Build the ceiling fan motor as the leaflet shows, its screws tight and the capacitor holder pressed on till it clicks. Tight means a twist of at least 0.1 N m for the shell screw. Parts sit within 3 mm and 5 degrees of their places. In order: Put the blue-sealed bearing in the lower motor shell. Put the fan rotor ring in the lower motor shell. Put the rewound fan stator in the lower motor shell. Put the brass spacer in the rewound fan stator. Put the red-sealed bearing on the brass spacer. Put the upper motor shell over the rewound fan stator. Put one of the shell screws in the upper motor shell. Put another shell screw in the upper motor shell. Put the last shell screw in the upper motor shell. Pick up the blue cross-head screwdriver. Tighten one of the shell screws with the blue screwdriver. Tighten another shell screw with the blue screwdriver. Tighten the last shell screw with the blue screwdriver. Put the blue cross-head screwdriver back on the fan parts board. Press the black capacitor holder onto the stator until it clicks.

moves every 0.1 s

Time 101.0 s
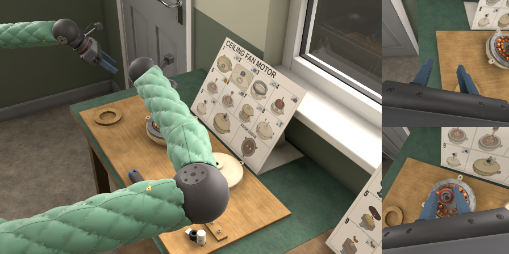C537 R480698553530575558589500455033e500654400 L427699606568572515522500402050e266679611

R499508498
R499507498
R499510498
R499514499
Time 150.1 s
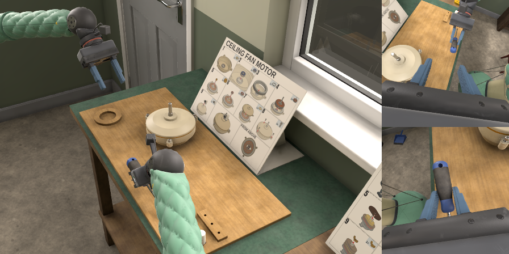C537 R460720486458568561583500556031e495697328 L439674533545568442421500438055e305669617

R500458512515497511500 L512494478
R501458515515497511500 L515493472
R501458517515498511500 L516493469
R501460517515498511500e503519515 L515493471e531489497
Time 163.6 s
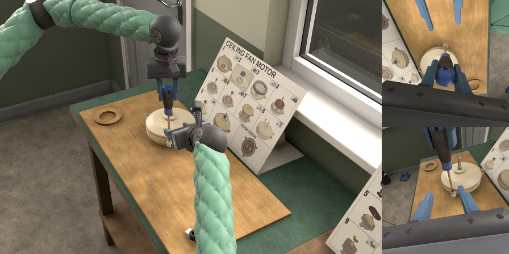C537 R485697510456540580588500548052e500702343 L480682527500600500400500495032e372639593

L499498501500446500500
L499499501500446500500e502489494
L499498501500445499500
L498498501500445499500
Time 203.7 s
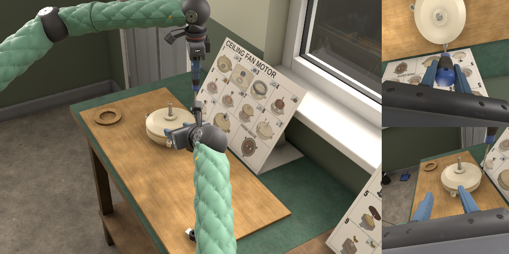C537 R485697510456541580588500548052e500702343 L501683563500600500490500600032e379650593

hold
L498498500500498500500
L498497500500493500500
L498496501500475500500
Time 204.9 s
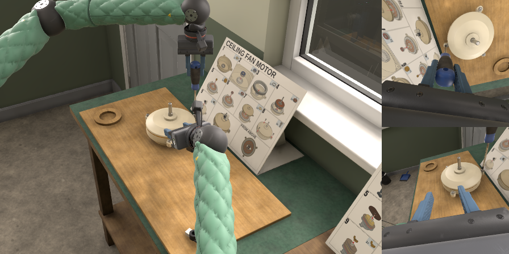C537 R485697510456540580588500548052e500702343 L500682564500600500400500501032e377643592

L498499500500445500500e506493494
L499498500500446500500
L498498500501445500500
L498499500500445500500
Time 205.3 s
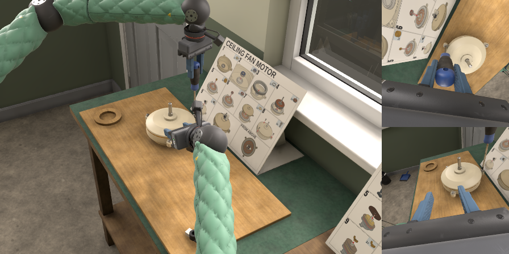C537 R485697510456540580588500548052e500702343 L500682564500600500431500428032e376639591

L498498500500446499500
L498498500500445500500e505492493
L498498499500445500500
L499498499501445500500
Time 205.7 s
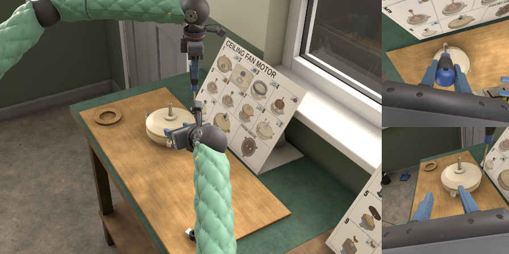C537 R485697510456540580588500548052e500702343 L500682563500600500514500401032e375634589

L499499500500445500500
L499498500500446500500e507492492
L498498500500446500500
L499498499501445500500
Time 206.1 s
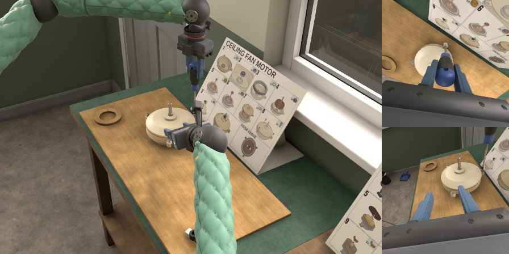C537 R485697510456540580588500548052e500702343 L500682563500600500582500442032e375629587

L499498499500445500500e508492490
L499498500500445500500
L499498500500448500500
L499500500500468500500
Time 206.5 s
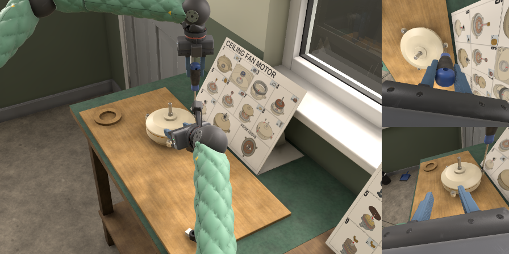C537 R485697510456540580588500548052e500702343 L500682563500600500598500519032e374624584

L499502500500493500500
L498502501500522500500e508511501
L498501501500544500500
L498501501500554500500
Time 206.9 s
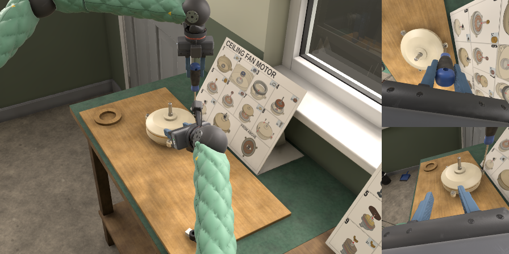C537 R485697510456540580588500548052e500702343 L500683563500600500600500496032e375625585

L498501501500556500500
L498501501499557500500e508519505
L498501501499557500500
L498501501500558500500
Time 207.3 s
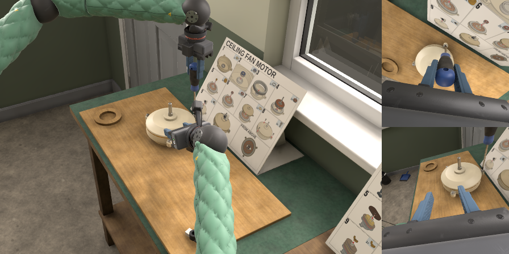C537 R485697510456540580588500548052e500702343 L500683563499600500565501424032e375631588

L498501501500557500500
L498501502499556500500e507518503
L498501502499557500500
L498501501500558500500
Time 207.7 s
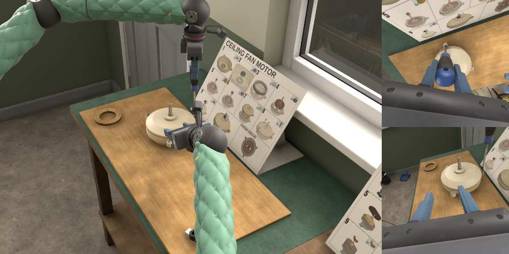C537 R485697510456540580588500548052e500702343 L500683563500600500497500400032e376637590

L499501501500556500500e509516501
L499501501499558500500
L499501501499557500500
L499501501499557500500e508516501
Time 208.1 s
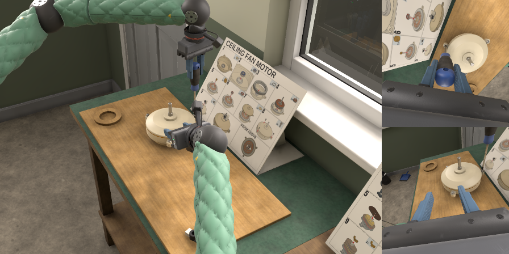C537 R485697510456540580588500548052e500702343 L500683564500600501418500443032e377641591

L499501501499557500500
L499501500500557500500
L499501500500557500500e509514499
L499501500499557500500
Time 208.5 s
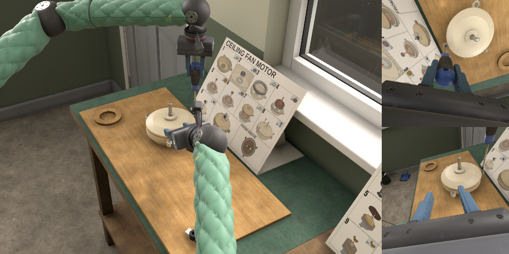C537 R485697510456541580588500548052e500702343 L500683563500600501401500512032e378645592

L499501500499556500500
L499501500500558500500e508513499
L499501500500557500500
L498501500500557500500
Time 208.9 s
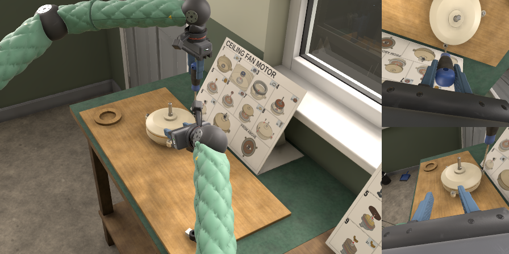C537 R485697510456540580588500548052e500702343 L501683563500600500450500587032e379648593

L498501500500553500500e509511498
L498501500500533500500
L499501500500513500500
hold
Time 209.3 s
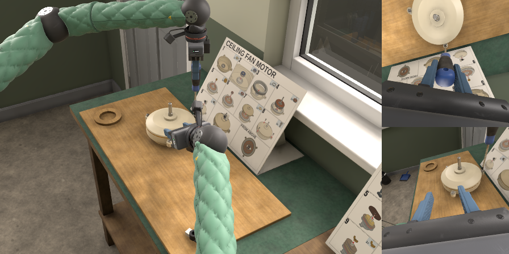C537 R485697510456540580588500548052e500702343 L501683563500600500498500600032e379650593

hold
L498499500500498500500
L498497500500493500500
L498496501500475500500
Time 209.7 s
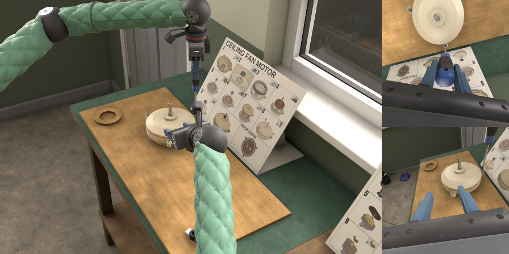C537 R485697510456540580588500548052e500702343 L501683563500600500496500600032e379650593

L498496501500457500500
L498497501500447500500e504496496
L498498501500445500500
L498498501500445500500
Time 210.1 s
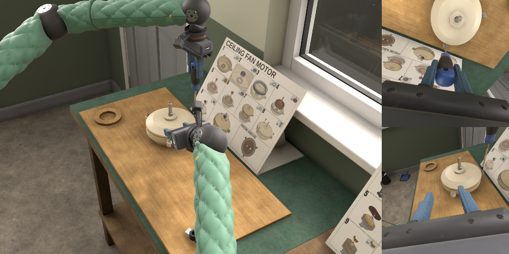C537 R485697510456540580588500548052e500702343 L501682564500600500430500572032e378647593

L498499500500446499500e504496496
L498499500500445499500
L498498500500446500500
L498498501500446500500e506495495
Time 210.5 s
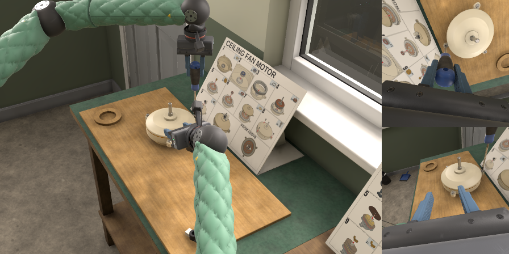C537 R485697510456540580588500548052e500702343 L500682564500600500400500509032e377644592

L498498500500445500500
L497498500500446500500
L498498500500445500500e505494494
L498498500500445499500
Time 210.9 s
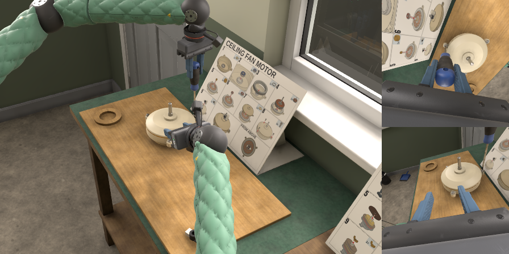C537 R485697510456540580588500548052e500702343 L500682564500600500425500434032e376640591

L498498499500445500500
L498498499500446500500
L499498499500446500500e506492492
L498499500500446500500
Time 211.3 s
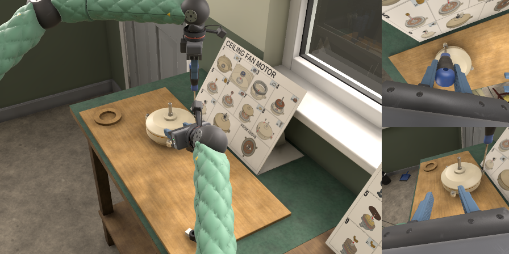C537 R485697510456541580588500548052e500702343 L500682563500600500506500400032e375635590

L498498500500445500500
L499498499500445500500
L499498499500446500500e508491491
L499498499500445500500
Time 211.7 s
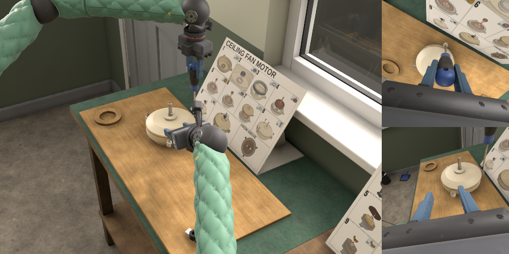C537 R485697510456541580588500548052e500702343 L500682563500600500577500436032e375630587

L499498500501446500500
L499498500500446500500
L500499500500449500500e508492490
L499500500500468500500
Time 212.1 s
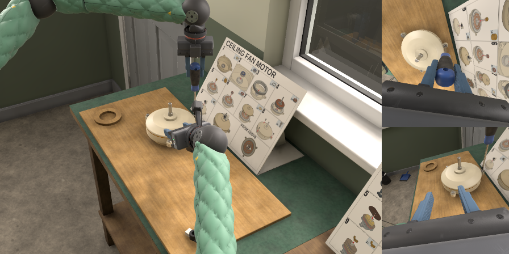C537 R485697510456540580588500548052e500702343 L500682563500600500600500500032e374625585

L499502500500491500500
L498502500500521500500
L498501501499543500500
L498501501499553500500
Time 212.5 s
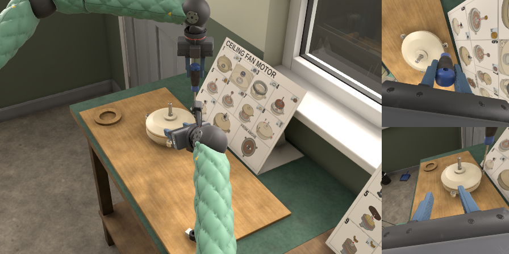C537 R485697510456540580588500548052e500702343 L500683563500600500599501488032e375626585

L498501501499555500500e508519505
L497501501500556500500
L497501501500557499500
L498501502499555500500
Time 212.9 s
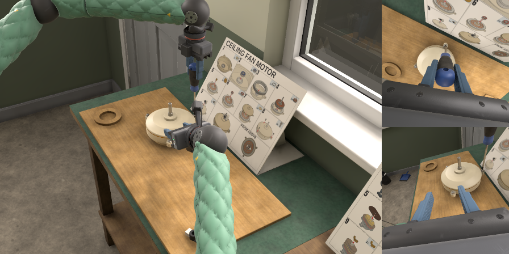C537 R485697510456540580588500548052e500702343 L500683563500600501567501425032e375632588

L499501502500555500500e510517502
L499501501500556500500
L498501501500556500500
L498501502499557500500
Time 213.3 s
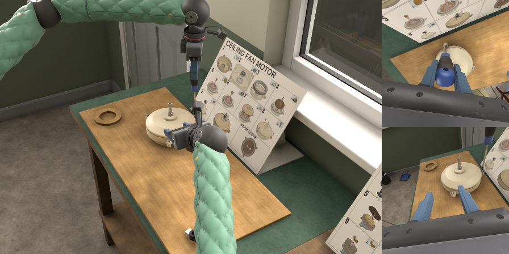C537 R485697510456540580588500548052e500702343 L500683563500600501482501402032e376637590

L499501502499556500500e508516501
L499501501500555500500
L499501500500555500500
L499501501500556500500
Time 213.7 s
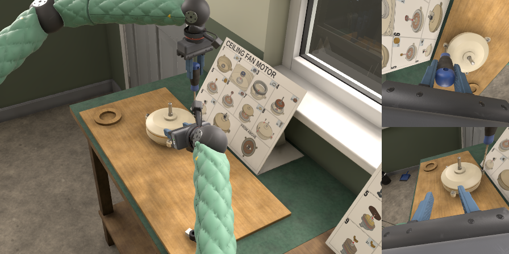C537 R485697510456540580588500548052e500702343 L500683563500600501416500446032e377641591

L499501501499556500500e508514500
L499501501499555500500
L499501500500556500500
L499501500500556500500
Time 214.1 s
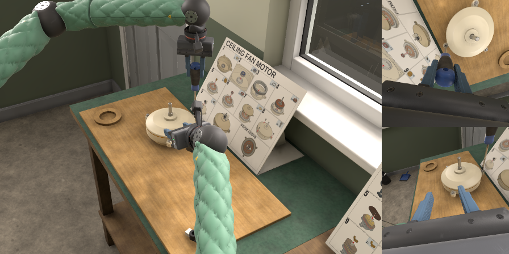C537 R485697510456541580588500548052e500702343 L500683564500600500403500525032e378645592

L499501500500556500500e508512499
L499501500499557500500
L499501500500556500500
L499501499500556500500
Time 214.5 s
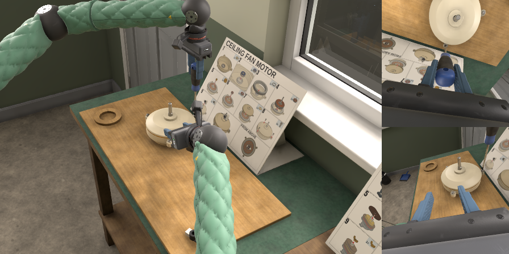C537 R485697510456540580588500548052e500702343 L501683564500600500443500582032e379649593

L499501499500553500500e507510498
L499501500500533500500
L498501500500513500500
hold
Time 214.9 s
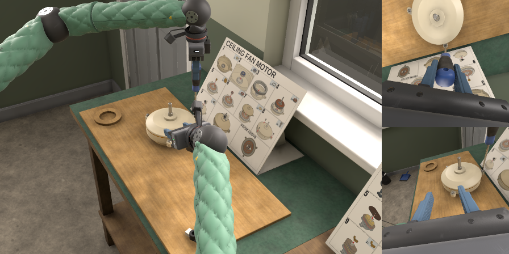C537 R485697510456540580588500548052e500702343 L501683563500600500499500600032e379650593

hold
L499499501499499500500
L499497501500494500500
L498496500500475500500
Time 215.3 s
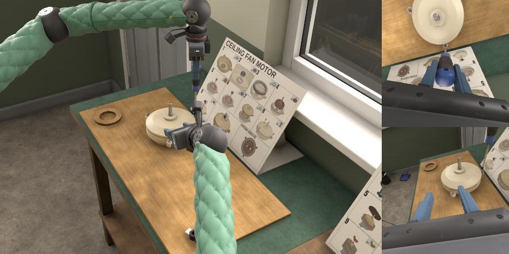C537 R485697510456541580588500548052e500702343 L501683563500600500495500600032e379650593

L498496500500456499500
L498497501500447499500
L498498501500445500500e505495495
L498498501500446500500
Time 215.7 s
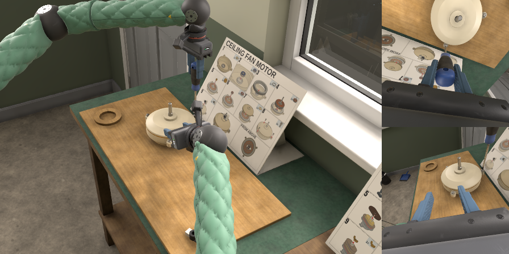C537 R485697510456541580588500548052e500702343 L501682564500600500438500579032e378648593

L498498501500445500500
L498499501500446500500e504497496
L498498500500447500500
L497498500500446500500
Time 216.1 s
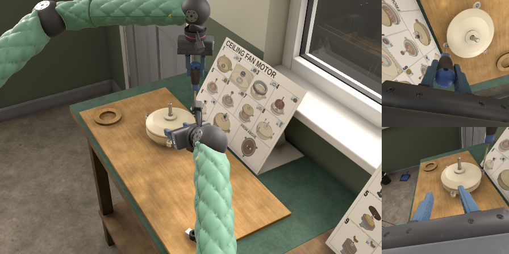C537 R485697510456540580588500548052e500702343 L500682564500600500400500499032e377644592

L497499500500446499500e504495496
L498498500500445499500
L498498500500446500500
L498499500500445500500e506494494
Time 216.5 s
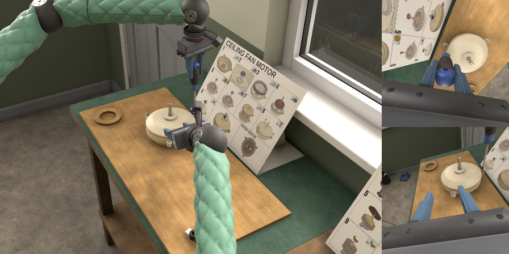C537 R485697510456540580588500548052e500702343 L500682564500600500424500434032e376640591

L498499499500446500500
L498497499500445500500
L498498499500446500500e506493493
L498498500500446500500
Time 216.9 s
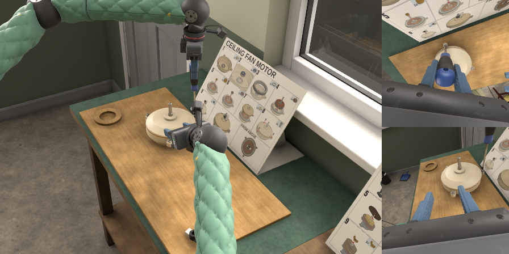C537 R485697510456540580588500548052e500702343 L500683563500600500506500400032e375635590

L499498499500445500500
L499499499500445500500
L499498499500445500500e507491491
L499498500500445500500
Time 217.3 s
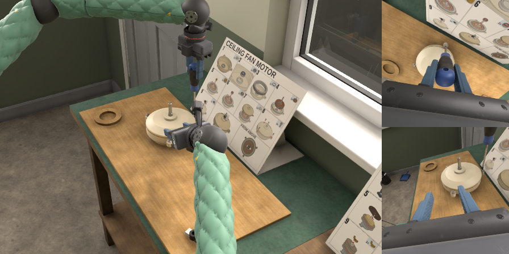C537 R485697510456540580588500548052e500702343 L500683563500600500577500436032e375630588

L499498500500446500500
L499498500501445500500
L500499500500449500500e508491489
L499500500500468500500
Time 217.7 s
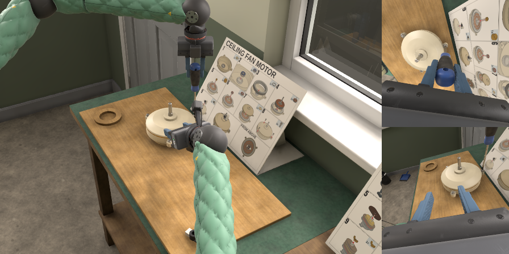C537 R485697510456540580588500548052e500702343 L500683563500600500600500509032e375625585

L498501500500492500500
L498502500500521500500
L498501501500543500500
L498501501500553500500
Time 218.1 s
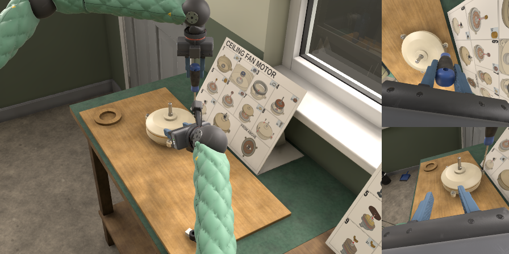C537 R485697510456540580588500548052e500702343 L500683563500600500600500497032e375626585

L498501501499555500500
L498501502499555500500e508519505
L498501501500557500500
L498501501500556500500
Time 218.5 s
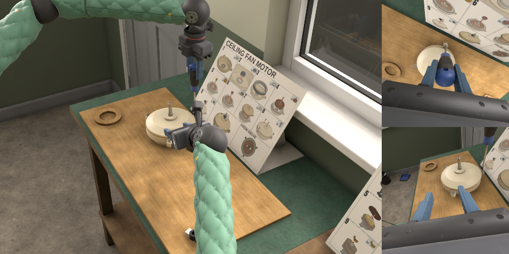C537 R485697510456540580588500548052e500702343 L500683563499600500567500426032e375632588

L498501501500556500500
L498501502499555500500e507517503
L498501502499556500500
L498501502499557500500
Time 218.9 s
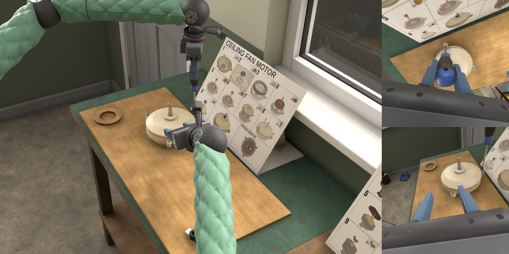C537 R485697510456540580588500548052e500702343 L500683563500600500482500402032e376637590

L499501501500557500500e509517501
L499501501500557500500
L499501501500556500500
L499501501499557500500e509515500
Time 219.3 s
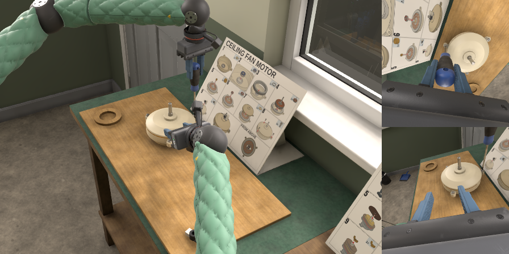C537 R485697510456540580588500548052e500702343 L500683564500600501421500438032e377642592

L500501501499556500500
L500501500500556500500
L499501500500556500500
L499501500499556500500e507514500
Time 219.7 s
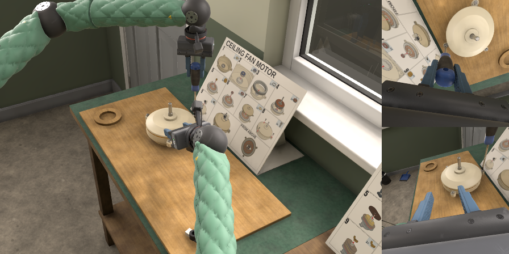C537 R485697510456540580588500548052e500702343 L501683564500600501403500525032e378646592

L499501500499556500500
L499501500500557500500
L499501499500556500500e509512498
L499501499500556500500
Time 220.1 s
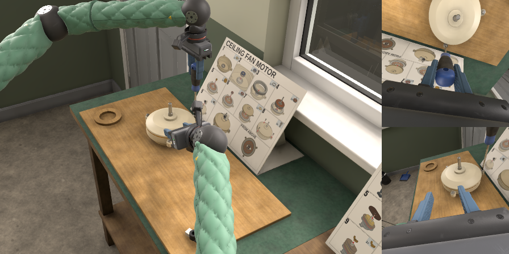C537 R485697510456540580588500548052e500702343 L501683564500600500443500582032e379649593

L499501499500553500500
L499501500500533500500
L498501500500513500500
hold
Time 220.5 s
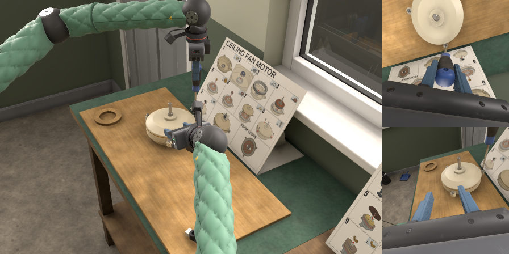C537 R485697510456540580588500548052e500702343 L501683563500600500500500600032e379651593

L498501501
L499501501
L499499501500498500500
L499497500500493500500
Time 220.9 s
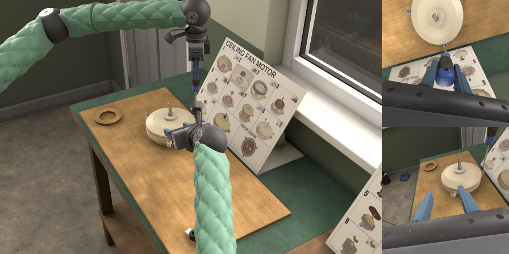C537 R485697510456540580588500548052e500702343 L501683563500600500499500600032e380651593

L498496501500475500500e505498496
L498496501500457500500e503495496
L497497501500447499500e504497497
L498498501500446499500
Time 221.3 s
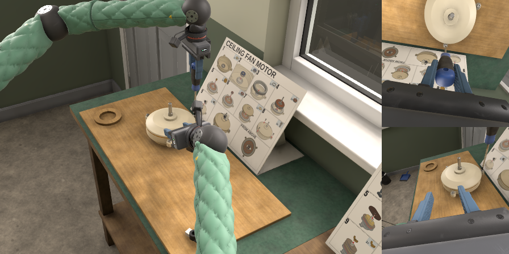C537 R485697510456540580588500548052e500702343 L501683564500600500456500590032e379648593

L498499501500445500500e504497496
L498498501500446500500
L498498500500445500500
L498498500500446500500e505496495
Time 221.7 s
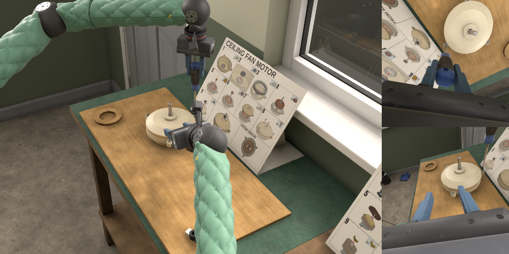C537 R485697510456540580588500548052e500702343 L500683564500600500402500521032e378645592

L497498500500445499500
L497498500500446499500
L497499500500446500500e505495495
L498498500500445500500
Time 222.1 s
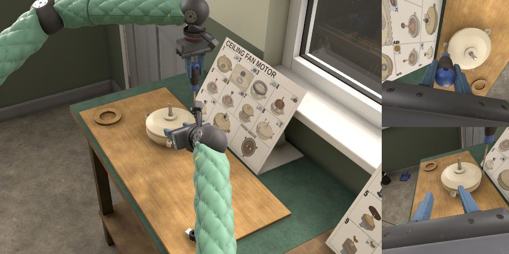C537 R485697510456541580588500548052e500702343 L500683564500600500418500443032e376641592

L498498499500445500500
L498499499500446500500e505494494
L498498499500446500500
L498498499500446500500
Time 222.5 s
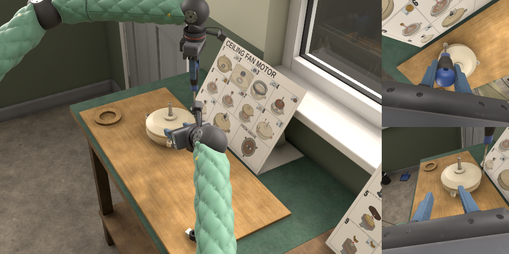C537 R485697510456540580588500548052e500702343 L500683563500600500474500403032e376637590

L498499499500445500500e506493493
L499498499500446500500
L499498499500446500500
L499498500500446500500
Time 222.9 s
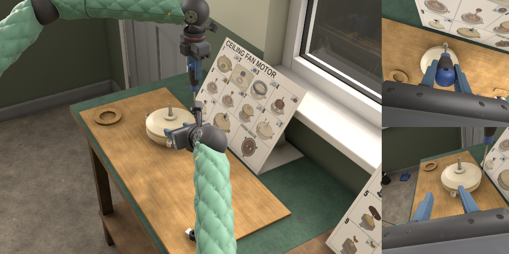C537 R485697510456540580588500548052e500702343 L500683563500600500562500421032e375632588

L499498500500446500500e507491490
L500498499500445500500
L500498499501445500500
L500499500501449500500
